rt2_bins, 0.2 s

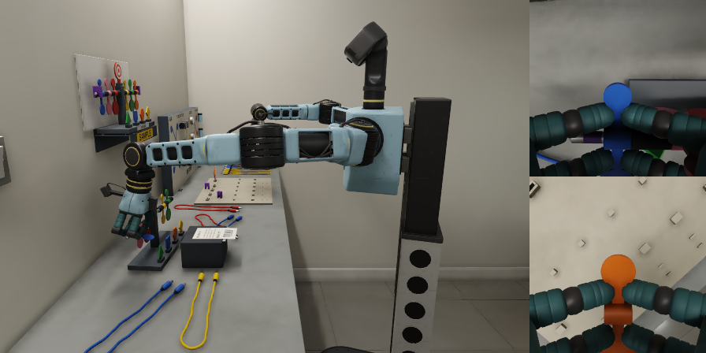R 579 -333 146, 19 -9 -98, -42 -91 0, 3, tips 19 -9 108, 19 10 108, -19 10 108, -19 -10 108. L 591 463 96, 20 6 -98, 25 -97 -1, 3, tips 19 9 108, 19 -10 108, -19 -10 108, -19 10 108. Base. Camera -14 1159 470, 33 -91 -24, -94 -34 0

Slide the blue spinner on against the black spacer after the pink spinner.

0 128 128 128 128 128 128 255 128 128 128 128 128 128 128 128 128 128 128 128 128 128 128 128 128 128 255 128 128 128 128 128 128 128 128 128 128 128 128 128 128 128
